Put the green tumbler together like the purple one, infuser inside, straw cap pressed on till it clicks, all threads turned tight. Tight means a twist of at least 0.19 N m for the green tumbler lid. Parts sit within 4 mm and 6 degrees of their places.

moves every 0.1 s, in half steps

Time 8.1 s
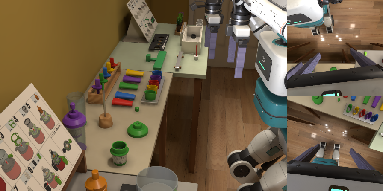C529 R572652620500600500503500600128e606599686 L583641553500600500497500400128e625598495

hold
B502500504
B508500513
B516500525
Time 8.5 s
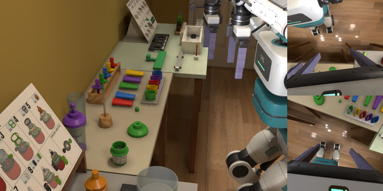C529 R570651618500600500501500600128e604599685 L583641551500600500499500400128e625598494

B524501537
B531502548
R498500498 L500500498 B537502558
B541502565
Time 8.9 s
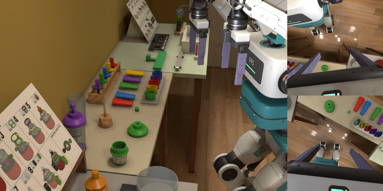C529 R554651602500600500485500599128e579599675 L577641538500600500515500401128e628598489

B544503570
R501500498 L501500498 B546503573
B547503574
B546503573
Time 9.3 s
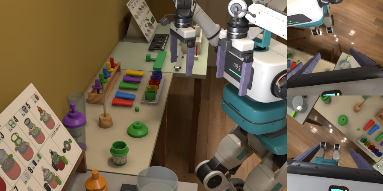C529 R535652576500600500463500593128e544598652 L573641518500600500537500407128e633598483

B544503569
B540503563
B535502556
B529501547
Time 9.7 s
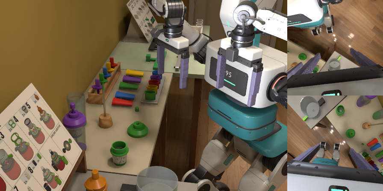C529 R525652551500600500446500584128e518598626 L573641501500600500554500416128e639598478

B522501536
R500500503 L499500502 B515501523
B507500511
hold
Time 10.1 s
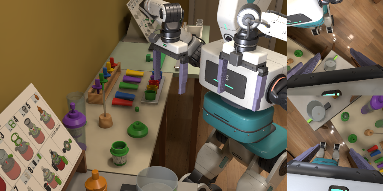C529 R523652542500600500441500581128e509599615 L573641496500600500559500419128e641598476

hold
hold
hold
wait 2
E496500
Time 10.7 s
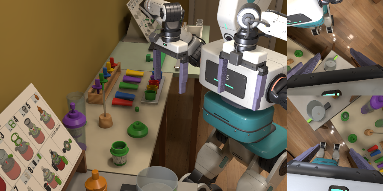C529 R523652543500600500441500581128e510599615 L573641496500600500559500419128e641598476

E478501
E449502
E415504
E386505
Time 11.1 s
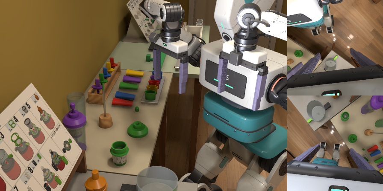C529 R523652543500600500441500581128e509599615 L573641496500600500559500419128e641598476

E369505
E365505
E376505
E401504
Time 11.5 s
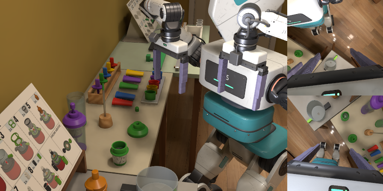C529 R523652543500600500441500581128e509599615 L573641496500600500559500419128e641598476

E436503
hold
hold
hold
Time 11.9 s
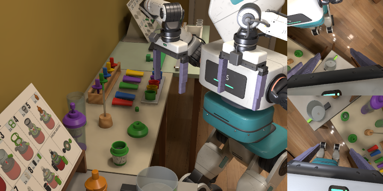C529 R523652543500600500441500581128e509599615 L573641496500600500559500419128e641598476

hold
hold
hold
R485504508500500500478
R467508518
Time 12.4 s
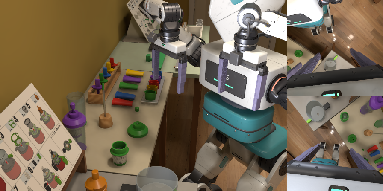C529 R521652544500600500441500581128e509599616 L573641496500600500559500419128e641598476

R440516533498504500500
R417520542499508502500e473524551
R407522549499510504500e476524555
R407522549497512507500e478526554
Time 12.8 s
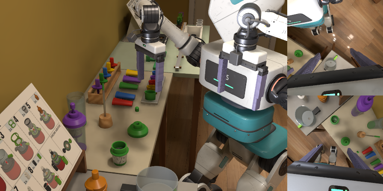C529 R503657553498600498446501584106e503604626 L573641496500600500559500419128e641598476

R405524549497512507500e482528554
R403524549497512507500e485530549
R405524549497514507500e486530544
R405522549497514507500e487528540
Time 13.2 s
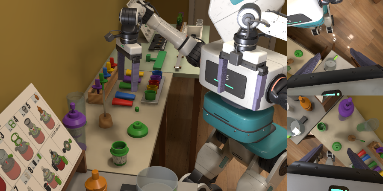C529 R481662564494600496455501589106e499611638 L573641496500600500559500419128e641598476

R405522549497512507500e490526535
R405524549498512509500
R403522549498514509500
R403522549497514507500
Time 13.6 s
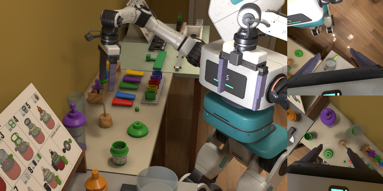C529 R460667575488599495464501593106e497618645 L573641496500600500559500419128e641598476

R405522549497514507500
R405524549500514508500e494516510
R405524549500512508500e495512503
R406526547498512509500
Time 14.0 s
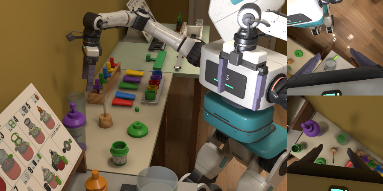C529 R439672586483598495473500596106e495622647 L573641496500600500559500419128e641598476

R415540542497512507500
R432554534499510506500
R461552519
R487540505
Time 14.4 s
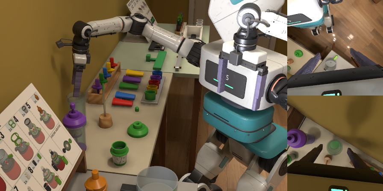C529 R426683593480598496479500598106e493628648 L573641496500600500559500419128e641598476

R498520499
hold
R500500500
R500500500
hold
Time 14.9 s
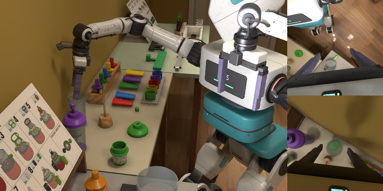C529 R426685593480598496479500598106e493629649 L573641496500600500559500419128e641598476

R501510498
R501520498
R500532500
R500538500
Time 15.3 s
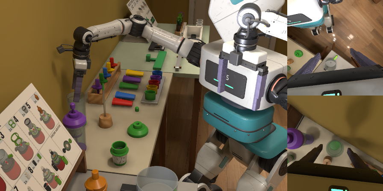C529 R426688592480598496479500598106e492630649 L573641496500600500559500419128e641598476

R500532500
R500522500500500500467
R502512500
R500506500
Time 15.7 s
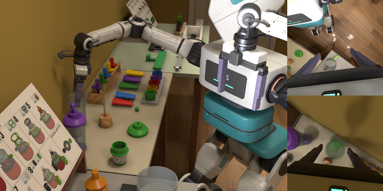C529 R427694592479598496479500598106e492632650 L573641496500600500559500419128e641598476

R500502500
hold
hold
hold
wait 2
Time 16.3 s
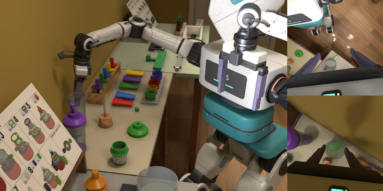C529 R427695592480598496479500598080e492632650 L573641496500600500559500419128e641598476

R500484500e503488497
R503464497
R516442480
R530434460
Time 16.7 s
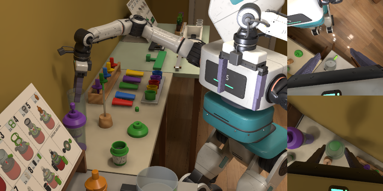C529 R428688591480598496479500598080e492629649 L573641496500600500559500419128e641598476

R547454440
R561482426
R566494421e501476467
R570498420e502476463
